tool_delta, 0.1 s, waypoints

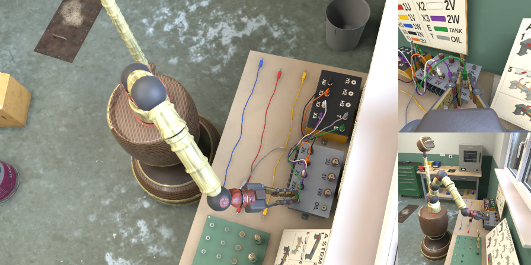R 52 1627 385, 86 51 11, 12 0 -99, 12. Camera 1788, -15 92 37, 99 17 0

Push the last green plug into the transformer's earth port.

R499500504500499500488
